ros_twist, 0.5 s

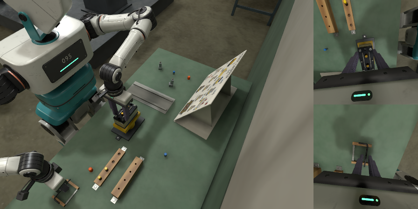R 337 -361 20, 1 0 -100, -100 0 -1, 20. L 386 -1 140, 0 0 -100, -100 -1 0, 56. Base. Camera 781 -351 882, -31 52 -80, 86 52 1

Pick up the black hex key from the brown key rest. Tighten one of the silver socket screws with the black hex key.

right_twist: {linear: {x: 0.000, y: 0.000, z: 0.000}, angular: {x: 0.00, y: 0.01, z: 0.00}}
right_gripper: {position: 0.002}
left_twist: {linear: {x: 0.000, y: 0.000, z: 0.000}, angular: {x: 0.00, y: 0.00, z: 0.00}}
left_gripper: {position: 0.056}
cmd_vel: {linear: {x: 0.000, y: 0.000}, angular: {z: 0.000}}
